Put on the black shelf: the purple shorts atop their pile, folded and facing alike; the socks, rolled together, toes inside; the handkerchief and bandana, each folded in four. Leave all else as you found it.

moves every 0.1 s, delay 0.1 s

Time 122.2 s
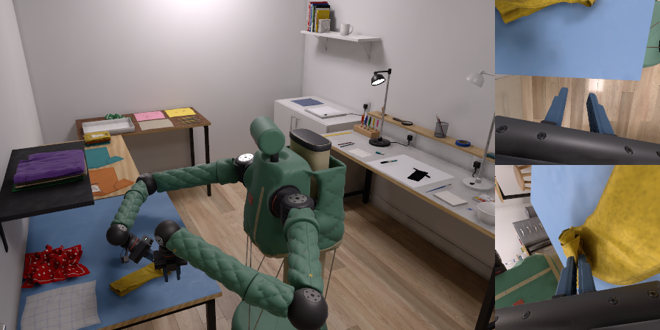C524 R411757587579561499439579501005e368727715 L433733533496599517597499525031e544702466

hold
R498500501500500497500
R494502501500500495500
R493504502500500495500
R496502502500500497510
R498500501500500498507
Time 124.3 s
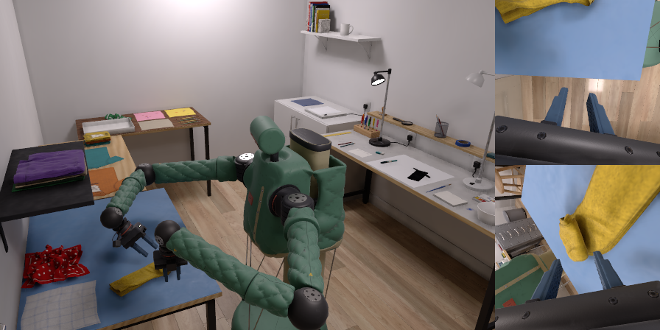C524 R399746593566575499425566502050e367714719 L433733533496599517597500525031e544702466

R496493513498498512500
R496495514495496511508e501491513
R495496516493496510500e501493517 Le497502500
R494496518493496510508e502494518
R494497519493495509500 L498500507499500500500
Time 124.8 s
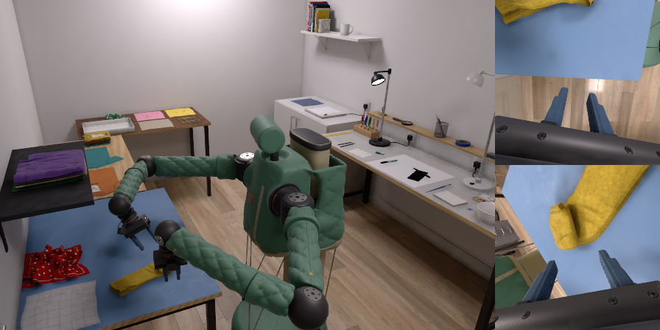C524 R396744600549587495413548494074e367706727 L433733533496599517597500525031e545701466

R493494519493495509508 L494498514498501500504
R492498522493496510500 L492502522497503500500
R492497524493496510508 L488503529496504499508
R492496525493495510500 L487504532496505499500
R491497526493495510508e509498531 L487505532496505499504
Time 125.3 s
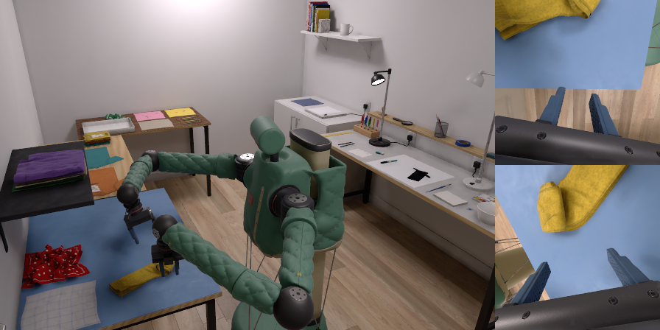C524 R392743611533593487407530481090e370705742 L428735543498599512598500521039e535702467

R491497527493495510500 L489506531496504500500
R491497529493496510508 L489506532495504500504
R490500530493496509500 L489507532495504499500
R489498530493495509504 L488505531496505499504
R491498526494496508500 L489507531496505500500
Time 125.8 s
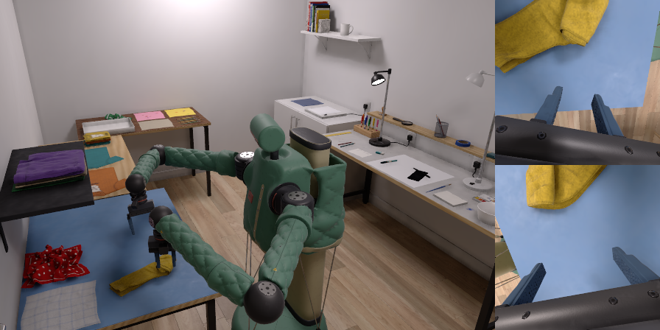C524 R386742626517595476405510470110e376705762 L421738559500600504599500513051e514701471

R494498519496498506500 L491508532496505500500
R498498509498499503500 L494508532498505501500
R500498503 L498508532500505502503
L502509532500505502500
L504509532500505502500e476505511
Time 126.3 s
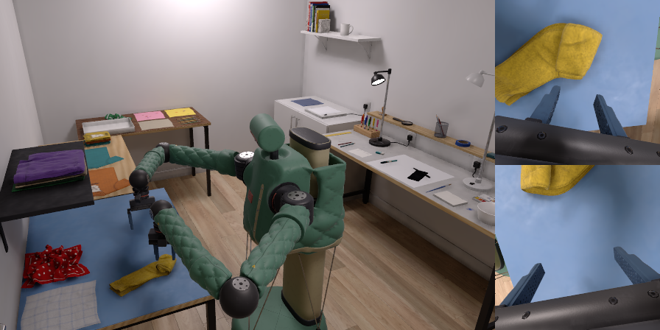C524 R383742633511595471406501466110e381705773 L417744577499600500600501503054e496703478

Re498500497 L505507527500504501500e481505509
L504504519501503501500e488505506
L503501511
hold
L501499500500500500500
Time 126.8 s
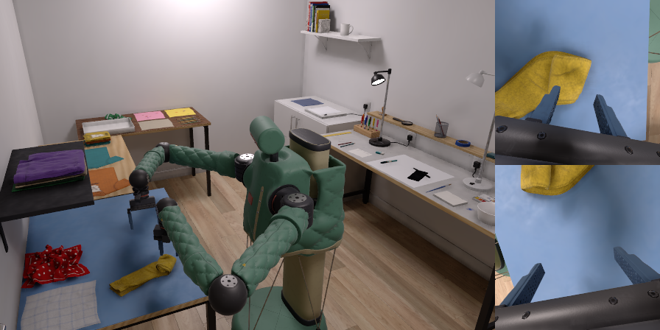C524 R384742633511595471406501466110e381705774 L419747588497600500600503498054e488704482

hold
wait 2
R502499499 L502499498
R502499498
L502499498
R501498499
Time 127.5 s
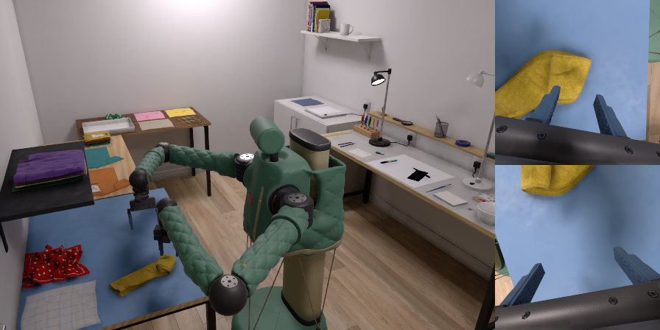C524 R384742633511595471406501466110e381705773 L419747587497600500600503498054e488704482

hold
hold
L501502501500501501500
L500506502500501502496
L500511503500502504500
L500515503500503505495
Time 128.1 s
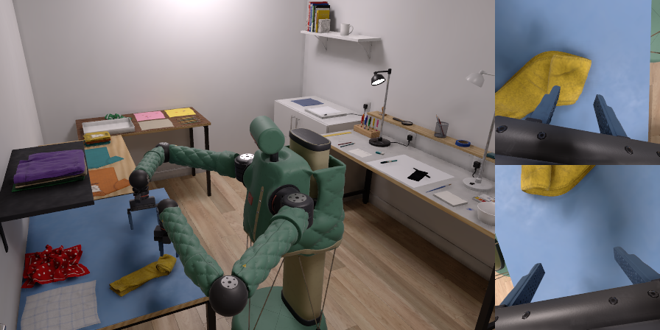C524 R384742632511595471406501466110e381705773 L419749587496600500600504497054e488705482

L501517502500503504500
L501517501501502503500
L501516500501501503500
L501515500500501503500
L501513500500500502500
